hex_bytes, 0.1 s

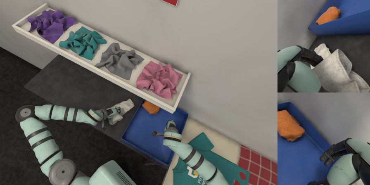R 256 825 199, 0 100 0, 46 0 89, 43, tips 12 11 105, 17 67 105, 3 67 105. L -49 946 307, 12 99 10, -77 16 -62, 61, tips 13 -3 104, 18 -76 105, 3 -77 105. Base. Camera 1776, 10 89 45, 99 -12 0

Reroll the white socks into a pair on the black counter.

80080080080080080077A8008008008008008008008008007FF7F28038267F980166E8007F0800800815800800800800800800800
